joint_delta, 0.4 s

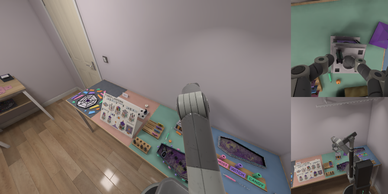R joints -42 50 -34 78 5 73 84, 671 210 164, -1 -7 -100, -17 -98 7, 23, tips 0 -24 176, 30 114 166, 0 22 178, -30 109 169. Torso joints 813. Base. Head 33 42. Camera 11 203 868, 62 41 -66, 55 -83 0

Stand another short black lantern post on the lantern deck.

R457448487541478513515501t500500500i500509493m500500500r500515489 B500500500
